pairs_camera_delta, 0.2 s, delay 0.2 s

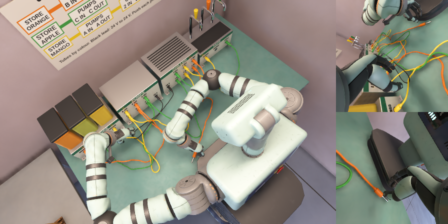R 130 185 1045, 8 47 88, 91 32 -25, 20, tips 12 23 104, 17 55 105, 3 55 105. L -185 118 1016, 4 30 95, -77 62 -16, 39, tips 12 -13 104, 18 -65 105, 4 -65 105. Base. Camera 1104, -10 -39 -92

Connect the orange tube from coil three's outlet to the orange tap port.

R: position x=+3 y=+11 z=+32 rotation rx=-0.4 ry=-0.4 rz=-0.3 grip=-1 thumb thumb_x=+0 thumb_y=+0 thumb_z=+0 index index_x=+0 index_y=+0 index_z=+0 middle middle_x=+0 middle_y=+1 middle_z=+1 | L: position x=+0 y=+0 z=+0 grip=+1 thumb thumb_x=+0 thumb_y=-1 thumb_z=+0 middle middle_x=+0 middle_y=+0 middle_z=+0 | base forward=+0 left=+0 turn_left=+0.0
